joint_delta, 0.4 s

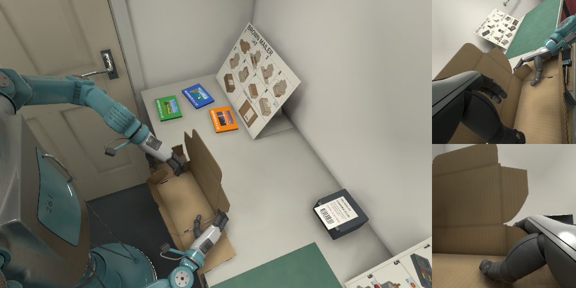R joints 6 8 -11 75 109 -29 -58, 494 -80 874, 31 81 -50, 88 -5 47, 53, tips 31 19 123, 21 90 125, 4 85 126. L joints 41 39 -57 127 32 -70 31, 405 72 1000, 11 -6 -99, -75 65 -12, 67, tips 15 -6 125, 21 -88 126, 4 -88 125. Torso joints 401. Base. Camera 355 -442 1781, 24 56 -79, 93 -37 2

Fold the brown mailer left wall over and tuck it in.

R499480512476505491451510t483488501i500496500m500500500 L337643635602477596696501t499500500i500499500m500500500 B500500500
